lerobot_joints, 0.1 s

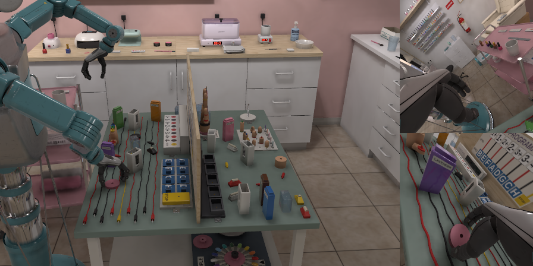R joints 65 19 -124 99 7 -60 106, 365 -47 20, 0 0 -100, 95 31 0, 66, tips 15 7 125, 21 87 126, 4 88 126. L joints -55 127 36 95 122 -97 -160, 350 403 302, 0 0 -100, 99 -10 0, 40, tips 15 -19 124, 21 -75 125, 4 -74 125. Torso joints 414. Base. Camera 336 -1455 921, 23 86 -45, 97 -26 0
{"right_j1.pos": 65.0, "right_j2.pos": 19.2, "right_j3.pos": -124.0, "right_j4.pos": 99.1, "right_j5.pos": 6.6, "right_j6.pos": -60.0, "right_j7.pos": 106.1, "right_grip.pos": 68, "right_thumb_x.pos": 14.5, "right_thumb_y.pos": 6.6, "right_thumb_z.pos": 124.8, "right_index_x.pos": 21.1, "right_index_y.pos": 87.2, "right_index_z.pos": 125.5, "right_middle_x.pos": 4.1, "right_middle_y.pos": 87.5, "right_middle_z.pos": 125.8, "left_j1.pos": -54.8, "left_j2.pos": 127.0, "left_j3.pos": 35.9, "left_j4.pos": 94.6, "left_j5.pos": 121.8, "left_j6.pos": -97.2, "left_j7.pos": -160.4, "left_grip.pos": 42, "left_thumb_x.pos": 14.6, "left_thumb_y.pos": -19.2, "left_thumb_z.pos": 124.1, "left_index_x.pos": 21.4, "left_index_y.pos": -74.5, "left_index_z.pos": 125.2, "left_middle_x.pos": 4.3, "left_middle_y.pos": -74.4, "left_middle_z.pos": 125.2, "t1.pos": 414.4, "forward.pos": 0.0, "left.pos": 0.0, "turn_left.pos": 0.0}

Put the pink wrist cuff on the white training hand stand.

{"right_j1.pos": 63.3, "right_j2.pos": 19.2, "right_j3.pos": -123.2, "right_j4.pos": 97.4, "right_j5.pos": 5.6, "right_j6.pos": -59.3, "right_j7.pos": 105.5, "right_grip.pos": 68, "right_thumb_x.pos": 14.6, "right_thumb_y.pos": 6.4, "right_thumb_z.pos": 124.8, "right_index_x.pos": 21.1, "right_index_y.pos": 87.2, "right_index_z.pos": 125.9, "right_middle_x.pos": 4.1, "right_middle_y.pos": 87.7, "right_middle_z.pos": 125.8, "left_j1.pos": -55.0, "left_j2.pos": 127.1, "left_j3.pos": 35.9, "left_j4.pos": 94.5, "left_j5.pos": 121.8, "left_j6.pos": -97.0, "left_j7.pos": -160.5, "left_grip.pos": 42, "left_thumb_x.pos": 14.7, "left_thumb_y.pos": -19.0, "left_thumb_z.pos": 124.1, "left_index_x.pos": 20.7, "left_index_y.pos": -74.2, "left_index_z.pos": 124.8, "left_middle_x.pos": 4.3, "left_middle_y.pos": -74.6, "left_middle_z.pos": 125.2, "t1.pos": 415.9, "forward.pos": -0.2, "left.pos": -0.2, "turn_left.pos": 0.0}
